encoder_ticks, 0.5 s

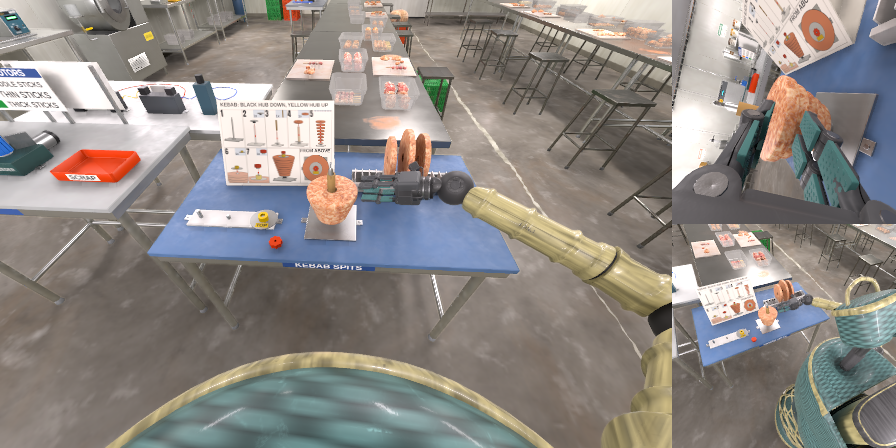R joints 61 53 114 114 120 30 39, 716 -21 848, 20 95 -25, 1 -26 -97, 33. Torso joints 467. Base. Head 6 47. Camera 130 8 1315, 68 7 -73, 11 -99 0
2743,2651,3340,3342,3413,2392,2496,33,467,0,0,2048,2119,2580

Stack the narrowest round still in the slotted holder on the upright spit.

2967,2629,3192,3310,3179,2506,2740,33,466,0,0,2048,2119,2580
